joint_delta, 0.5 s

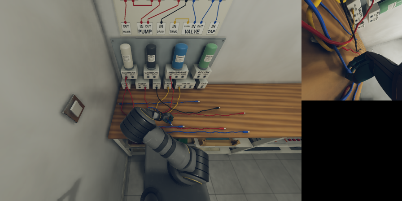R joints -71 50 -41 122 -24 45 108, 359 21 836, -22 -36 -90, 53 -82 20, 9, tips 11 29 104, 20 49 105, 5 50 104. Torso joints 571. Base. Head 0 52. Camera 15 160 1536, 61 0 -79, 0 -100 0

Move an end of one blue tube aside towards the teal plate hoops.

R456406369648317343475491t503515495i498490497m500494498 T501 B500500500
